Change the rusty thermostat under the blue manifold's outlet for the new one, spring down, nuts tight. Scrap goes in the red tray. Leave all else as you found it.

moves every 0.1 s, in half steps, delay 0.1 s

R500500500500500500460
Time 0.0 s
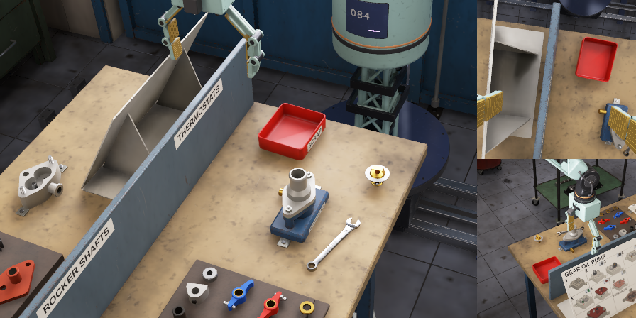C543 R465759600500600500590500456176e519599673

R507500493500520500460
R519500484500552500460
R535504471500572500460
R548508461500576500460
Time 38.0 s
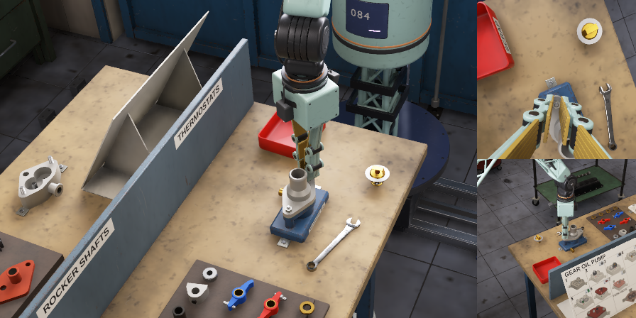C543 R512800558500600500561500420012e536626631

R498498499500414500500
R498498499500416500500
R500496500499416502500
R500496500500416500500
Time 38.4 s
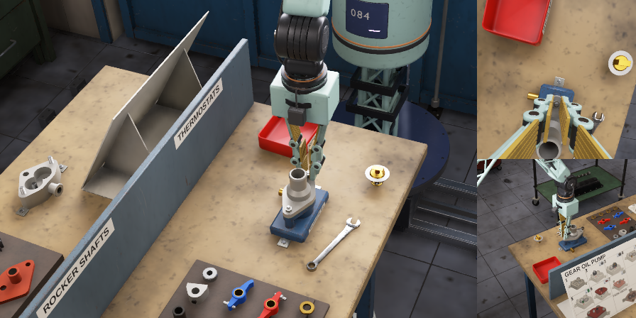C543 R512800558500600500595500470012e536626631

R500496500500414500500
R500496500500414500500
R500496500499416502500
R500496500500416500500
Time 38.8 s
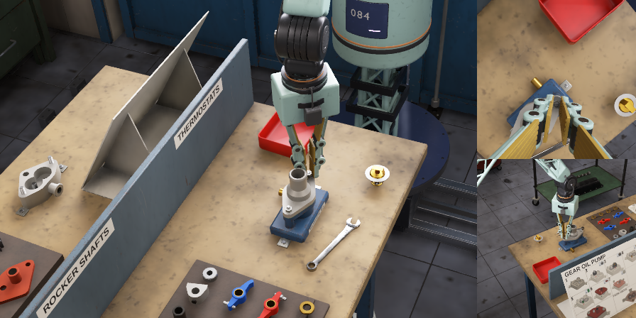C543 R512800558500600500595500531012e536626631

R500496500500416500500
R500496500500416500500
R500496500499416502500
R500496500500416500500
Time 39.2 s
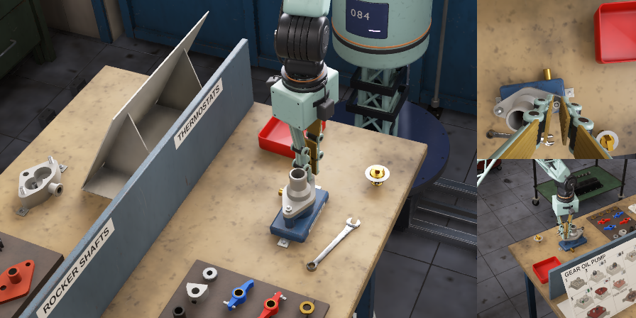C543 R512800558500600500561500580012e536626631

R500496500500414500500
R500498500500416500500
R500500500500442500500
R500498500500476500500
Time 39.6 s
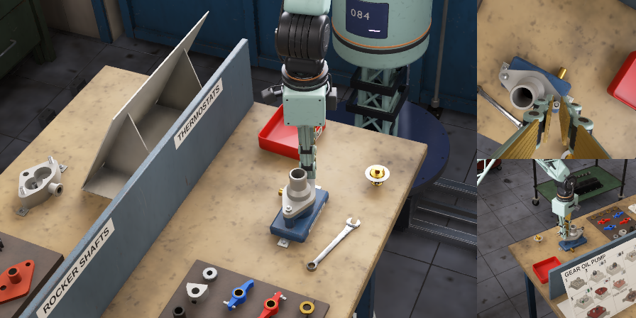C543 R512800558500600500504500600012e536625631

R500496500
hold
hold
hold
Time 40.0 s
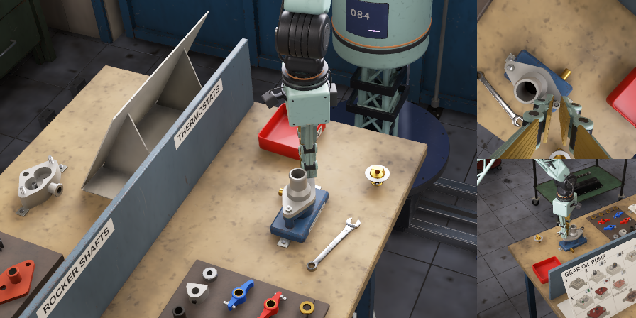C543 R512799558500600500493500600012e536625632

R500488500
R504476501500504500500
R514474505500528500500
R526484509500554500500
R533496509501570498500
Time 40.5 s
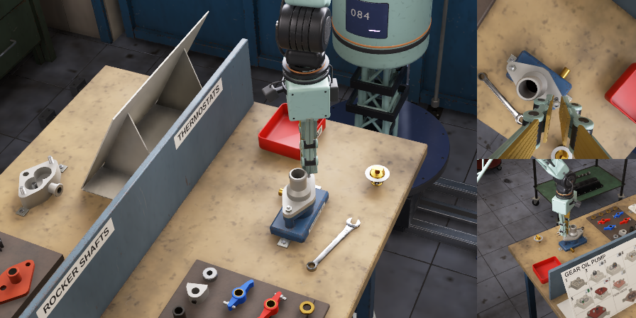C543 R513795559500600499501501600013e537623634

R535502510501576498500
R533510509501578498500
R530516509501580498500
R530520509501582498500
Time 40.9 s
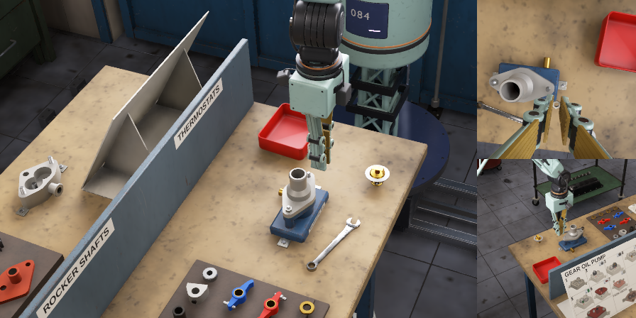C543 R520796561500600500551500586012e541621634

R529524508501584498500
R527524507500584500500
R523526506500584500500
R521530508500582500500
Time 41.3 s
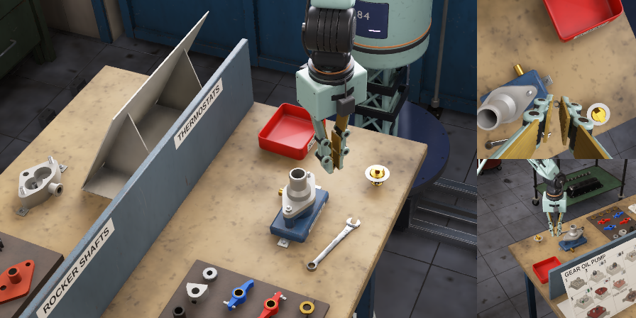C543 R526800562500600500591500541012e544622632

R520532507500582500500
R517532504500582500500
R513534502500584500500
R510536503498584499500
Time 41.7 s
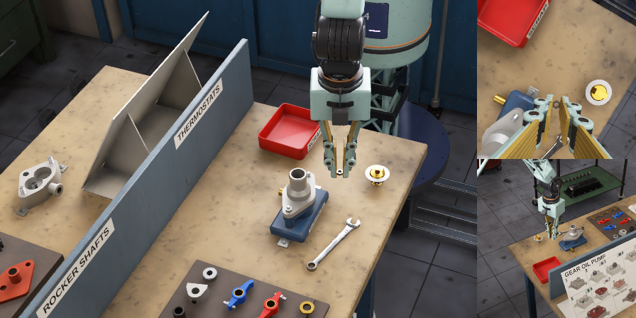C543 R530807564500600500599501483012e546625629

R508536503498578499500
R505538503498554499500
R502538501500524500500
R500532500
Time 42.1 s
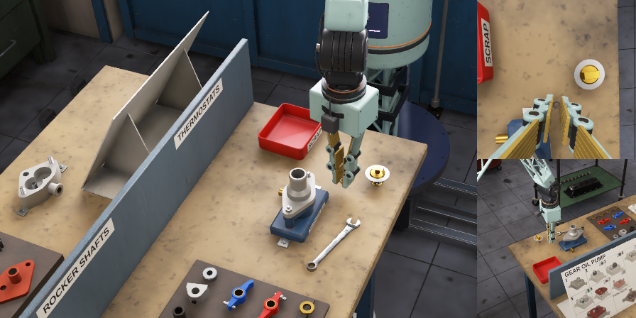C543 R532814564500600500577500436012e546630625

R500522500500500500512
R500512500
hold
hold
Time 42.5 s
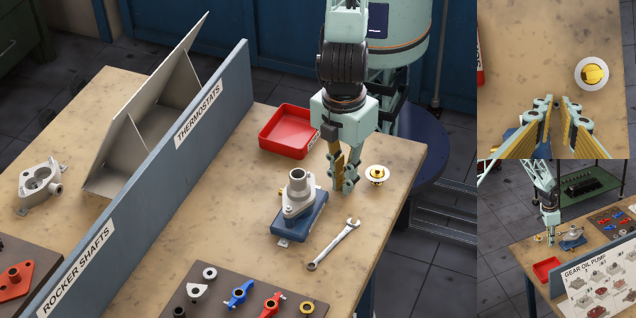C543 R532819564500600501575500434014e545633622

hold
hold
R500484500
R498462499500504500500
R493428493500522500497
